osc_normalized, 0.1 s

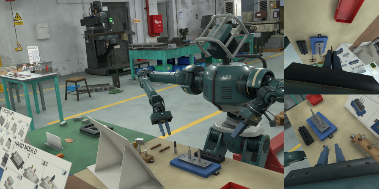R 384 -146 113, 33 63 -70, 88 -47 -1, 22. L 423 286 209, 39 -47 -79, 91 5 42, 5. Base. Camera 1513 945 703, -65 -72 -23, -73 68 -9

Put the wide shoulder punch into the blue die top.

[0.074, -0.113, 0.005, -0.018, 0.008, -0.221, 0.61, 0.000, 0.000, 0.000, 0.000, 0.000, 0.000, 1.00, 0.000, 0.000, 0.000]
